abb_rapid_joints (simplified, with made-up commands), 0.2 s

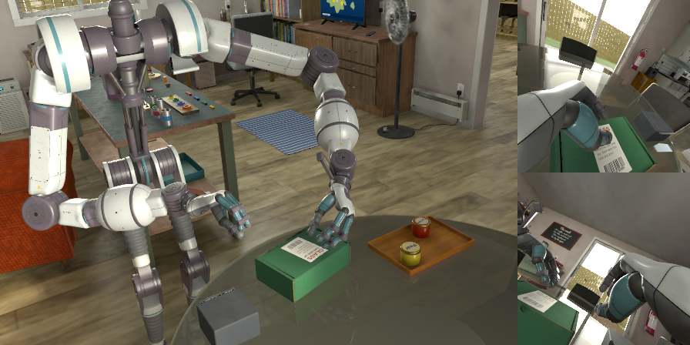R joints 13 21 -51 115 108 37 -98, 545 103 171, 80 27 -53, 51 16 85, 25, tips 21 35 154, 30 81 155, 6 81 155. L joints 48 68 -70 96 -22 12 150, 635 297 127, 6 -82 -57, -100 -7 -1, 30, tips 21 -35 153, 30 -81 154, 5 -90 157. Torso joints 550. Camera 1587 -344 881, -81 40 -43, 48 88 -8
T_ROB_R: MoveAbsJ [12.7,20.6,-51.2,114.7,108.0,36.6,-98.1], v10, fine, tool0;
T_ROB_R: g_MoveTo 25.4;
T_ROB_R: Set_thumb [21.4,35.4,153.6];
T_ROB_R: Set_index [29.6,81.2,154.7];
T_ROB_R: Set_middle [5.9,81.2,154.9];
T_ROB_L: MoveAbsJ [47.9,68.3,-70.0,95.8,-21.9,12.1,149.7], v10, fine, tool0;
T_ROB_L: g_MoveTo 30.0;
T_ROB_L: Set_thumb [21.3,-35.0,153.1];
T_ROB_L: Set_index [29.7,-81.2,154.4];
T_ROB_L: Set_middle [5.1,-89.8,156.7];
Set_torso [549.7];

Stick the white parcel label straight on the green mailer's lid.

T_ROB_R: MoveAbsJ [12.7,20.6,-51.3,114.7,108.0,36.6,-98.2], v10, fine, tool0;
T_ROB_R: g_MoveTo 44.1;
T_ROB_R: Set_thumb [21.4,24.4,153.6];
T_ROB_R: Set_index [29.6,91.2,154.7];
T_ROB_R: Set_middle [5.9,91.3,154.9];
T_ROB_L: MoveAbsJ [45.3,73.5,-67.2,99.4,-18.8,9.4,149.5], v300, fine, tool0;
T_ROB_L: g_MoveTo 44.6;
T_ROB_L: Set_thumb [21.3,-25.0,153.1];
T_ROB_L: Set_index [29.7,-91.2,154.4];
T_ROB_L: Set_middle [6.1,-91.8,154.7];
